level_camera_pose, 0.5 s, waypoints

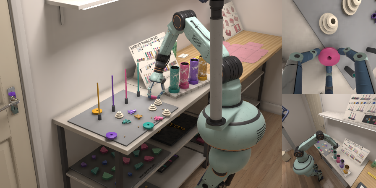R 68 1033 2076, -23 92 -31, -97 -20 14, 53, tips 0 -34 147, 30 17 147, -30 17 147. Base. Camera 1057, 0 44 90, 100 0 0
R517758769477592469403480514053t500500500i500500500m500500500 B500500500

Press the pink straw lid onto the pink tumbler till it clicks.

R517753769477592469403480514035t500527489i469483484m532481483
